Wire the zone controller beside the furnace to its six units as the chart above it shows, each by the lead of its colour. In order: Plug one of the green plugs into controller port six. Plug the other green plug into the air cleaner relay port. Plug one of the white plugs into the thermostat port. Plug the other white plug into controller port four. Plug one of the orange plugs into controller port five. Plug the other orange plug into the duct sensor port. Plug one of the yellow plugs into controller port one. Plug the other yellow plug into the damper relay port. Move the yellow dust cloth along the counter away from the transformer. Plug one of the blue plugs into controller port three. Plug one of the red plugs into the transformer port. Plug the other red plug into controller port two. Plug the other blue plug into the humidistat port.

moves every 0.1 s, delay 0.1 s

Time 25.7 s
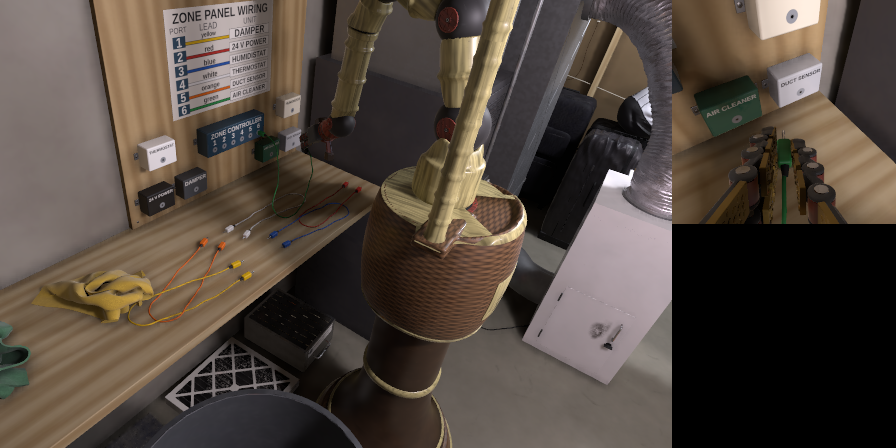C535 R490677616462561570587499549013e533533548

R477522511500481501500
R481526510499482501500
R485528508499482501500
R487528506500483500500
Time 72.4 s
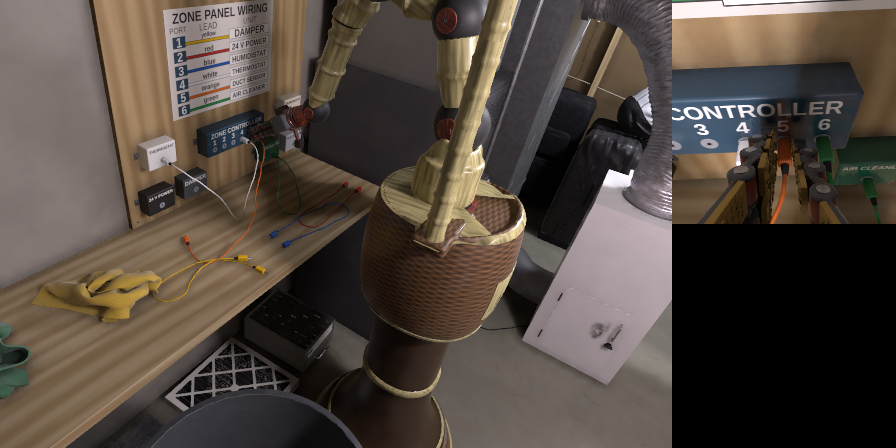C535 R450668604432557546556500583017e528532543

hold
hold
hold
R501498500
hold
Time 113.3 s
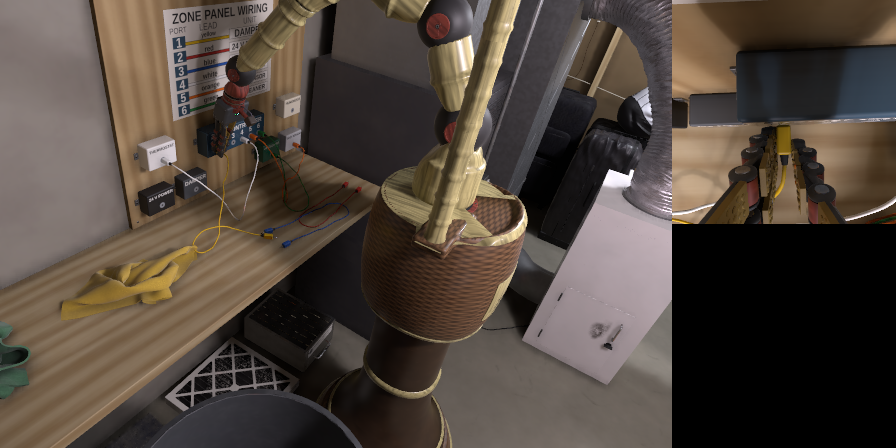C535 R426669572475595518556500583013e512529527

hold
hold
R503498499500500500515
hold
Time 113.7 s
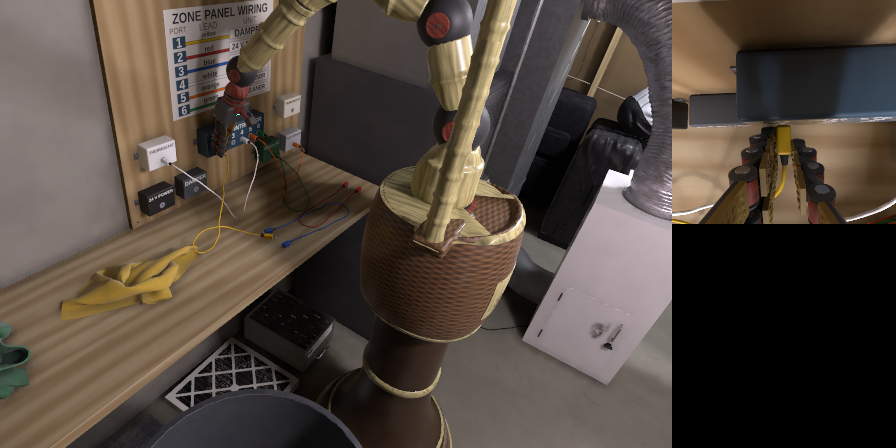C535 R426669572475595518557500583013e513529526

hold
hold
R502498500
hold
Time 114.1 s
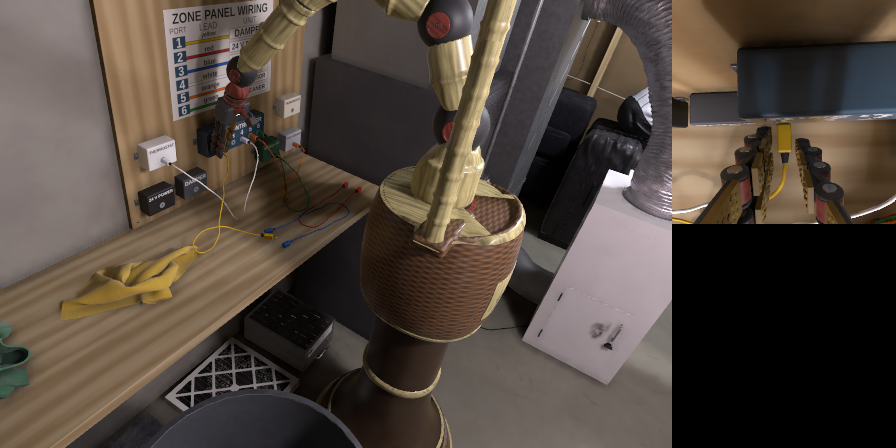C535 R427669571475595518557499583026e513528526

hold
hold
hold
hold
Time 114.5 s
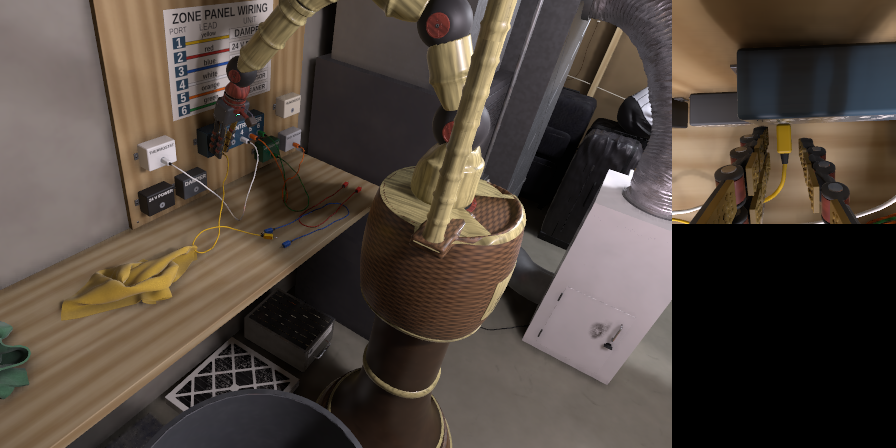C535 R427669572475595518556499583028e513529526

R512492494
R521486488500503500500
R524484486500509501500
R521487487500515501500
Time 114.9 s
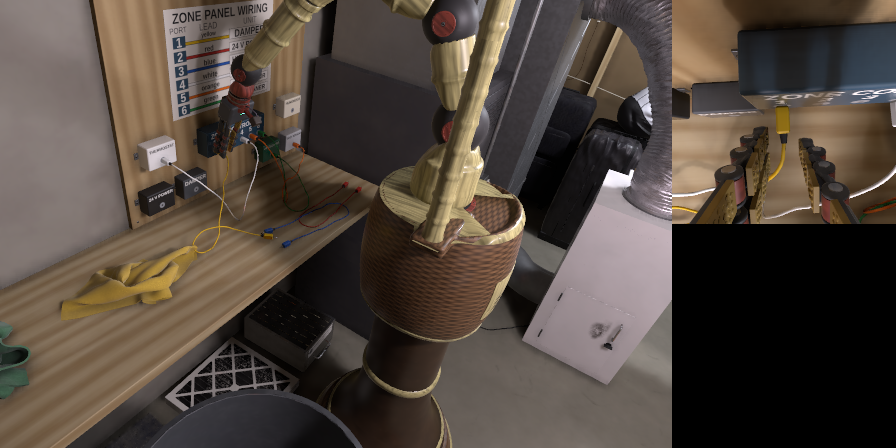C535 R430667569475595518558499582028e516525524

R518493489499518500500
R515496489499519499500
R515500490499520499500
R515500489500520500500
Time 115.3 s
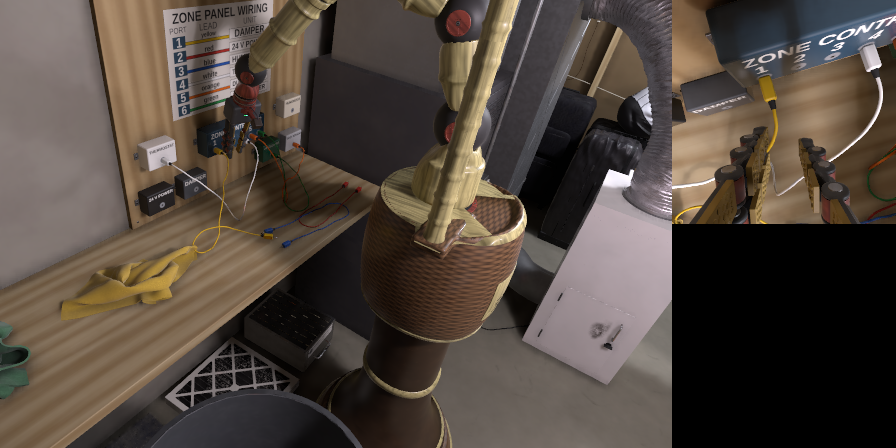C535 R438663563480595524578500563028e520522518

R516502488500519500500
R516503487500519500500
R514505488499519500500
R512507489499519499500
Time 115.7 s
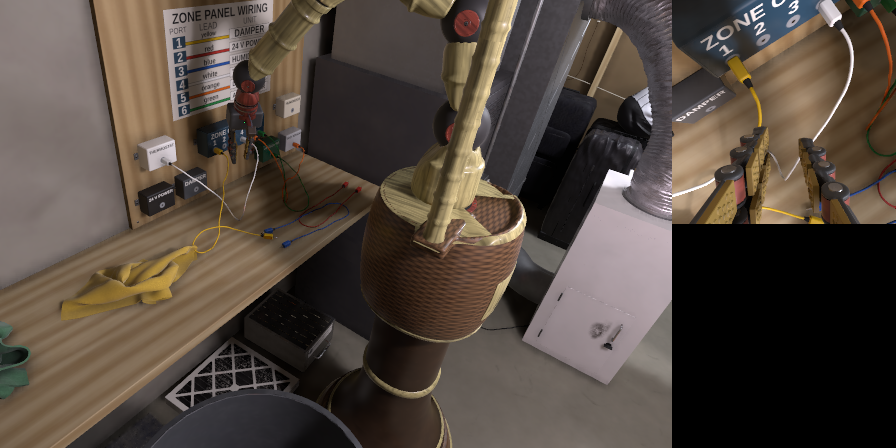C535 R443665558487595529591500541028e522522514

R511509489499519499500
R511510489500519500500
R511510489500519500500
R511510489500519500500
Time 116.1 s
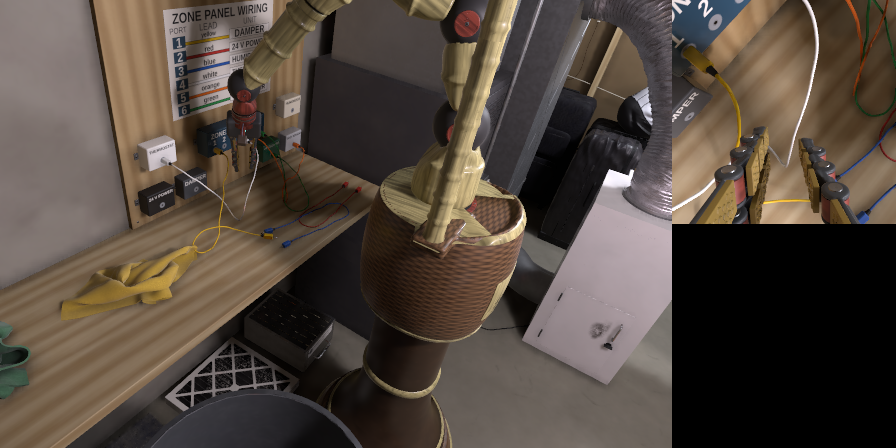C535 R448670553497595531599500511028e520525511

R511510489500519500500
R511511489499519500500
R510510490499519500500
R510510490500519500500
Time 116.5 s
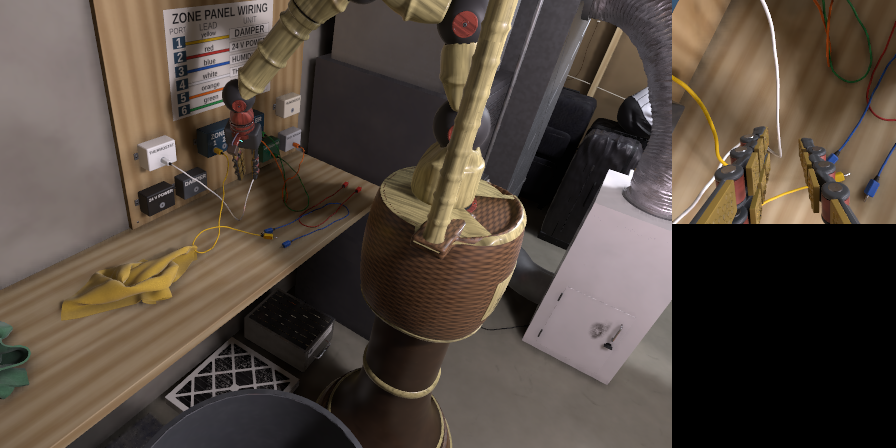C535 R451674548505595531599500486028e517529509

R510511489500519500500
R510511489500519501500
R510511489500519501500
R511511489499519500500
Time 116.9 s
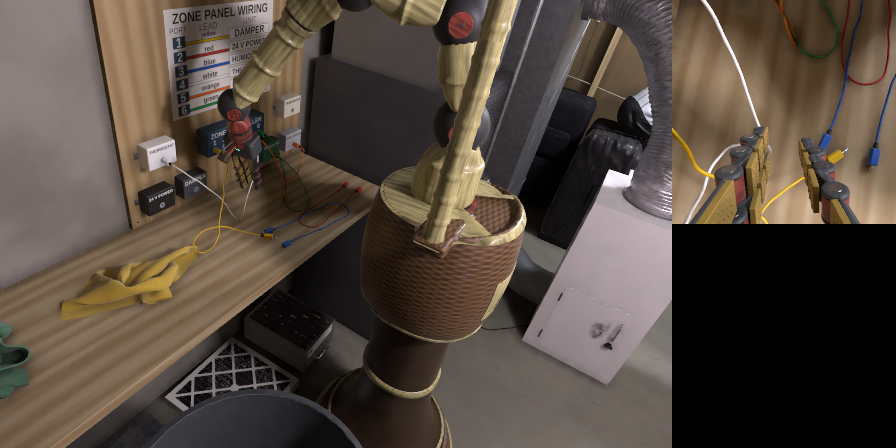C535 R454679543513595529591500459028e513533508

R510510489499518500500
R509510490499518500500
R510511490500519500500
R509512490500519500500
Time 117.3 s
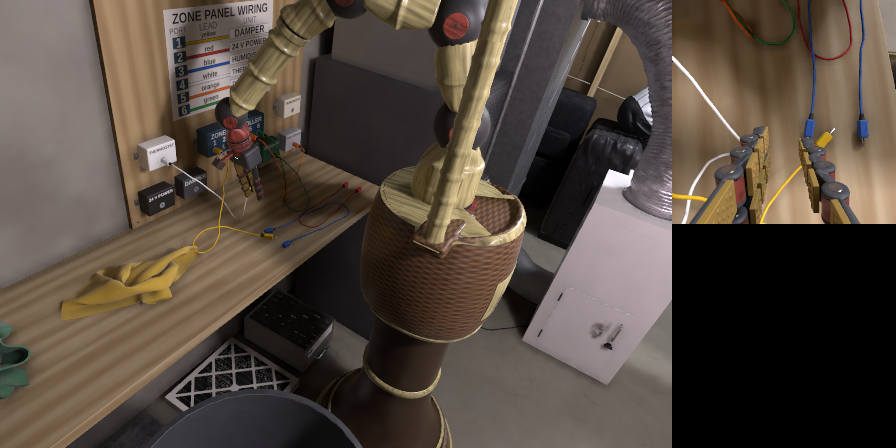C535 R458685538521595523574500433028e511537508

R509512490500519500500
R509512490499519500500
R508512491499519501500
R508513492500519501500
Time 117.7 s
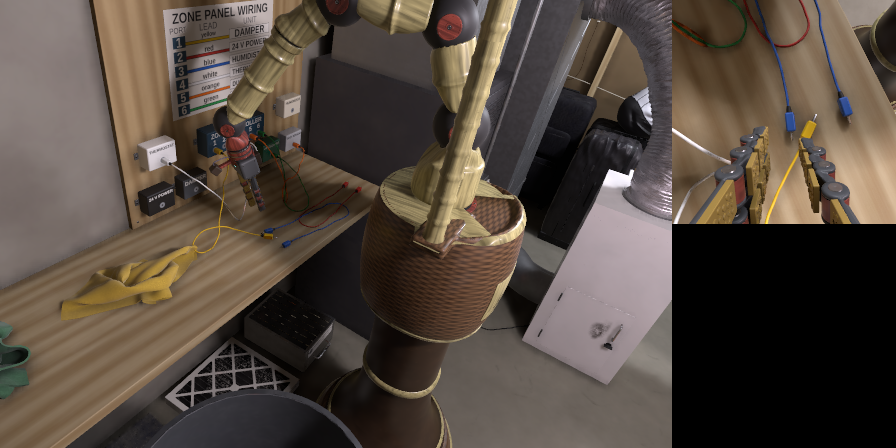C535 R461691533527595516553500415028e508541508

R508514492500519500500
R507515493500519500500
R505516495499519500500
R503515497499518501500
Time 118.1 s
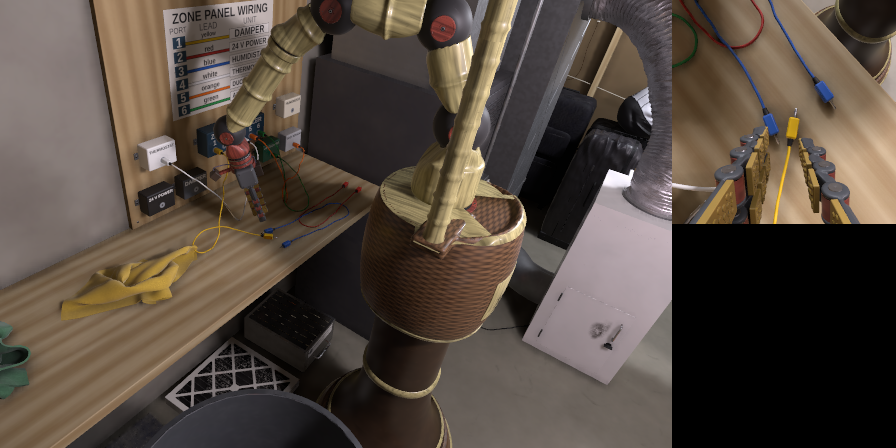C535 R464698530530595509527500404028e505546509

R503513499500514501500
R502510500500510500500
R502506500500506500500
hold
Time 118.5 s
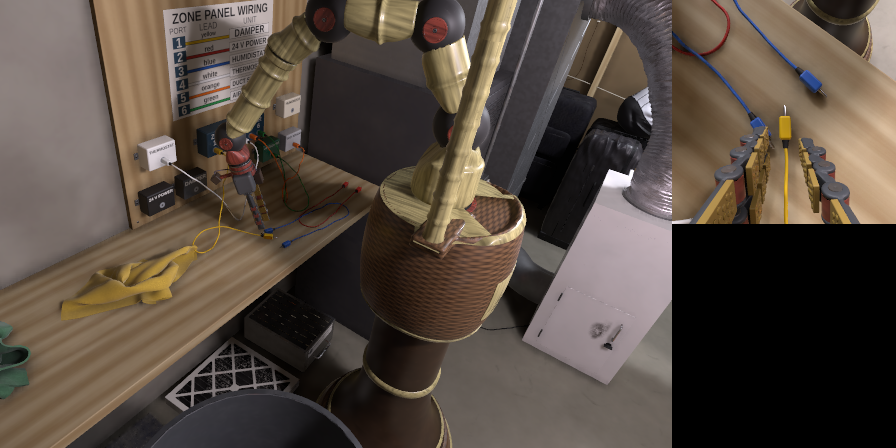C535 R464703529531595503508500400028e502551512

hold
hold
R507500501500500501493
R512501501
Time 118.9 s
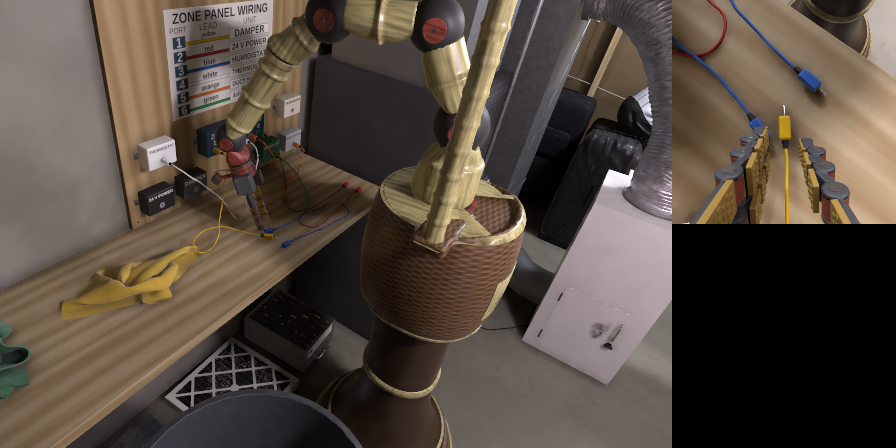C535 R464704529531595503507500400028e502551512

R516503501499500502500
R517502502
R519504502500500502500
R518505502500500503500
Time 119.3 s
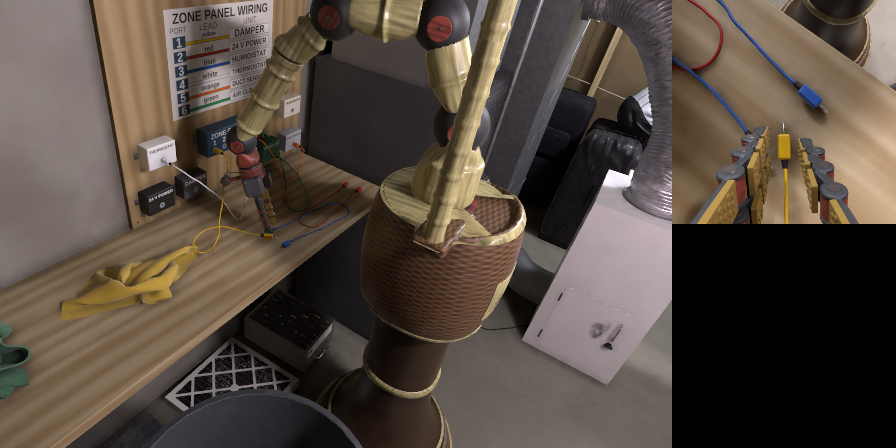C535 R471706530529596502507500400024e505550513

R515508501
R510511501500499502500
R504514500
R498513500
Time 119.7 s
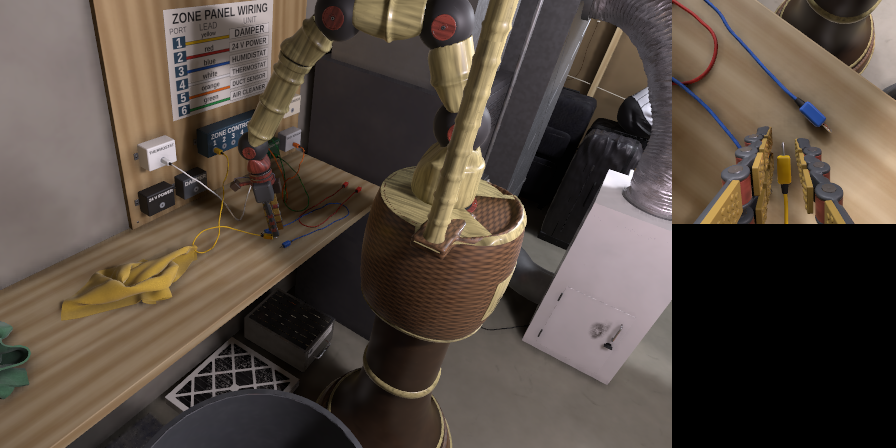C535 R476710530526597502508500400021e507550514

R491508499
R486503498
R485499498
R488499499
